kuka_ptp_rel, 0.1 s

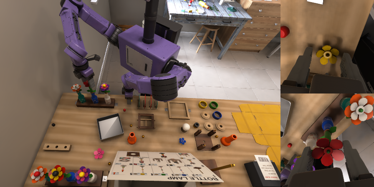R joints 145 35 54 114 -23 -91 83, 414 -122 232, 0 0 -100, 5 -100 0, 54. L joints 123 11 56 137 -68 -58 78, 245 31 25, 0 0 -100, -77 -63 0, 52. Torso joints 649. Base. Camera 625 390 833, -47 -34 -81, -64 77 5

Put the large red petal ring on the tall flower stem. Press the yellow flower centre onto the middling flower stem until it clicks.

R: PTP_REL {A1 -0.07, A2 -0.01, A3 -0.08, A4 0.14, A5 -0.23, A6 0.25, A7 -0.01}
R: GRIP(52.5)
L: PTP_REL {A1 0.01, A2 -0.04, A3 -0.03, A4 0.00, A5 -0.05, A6 0.05, A7 0.02}
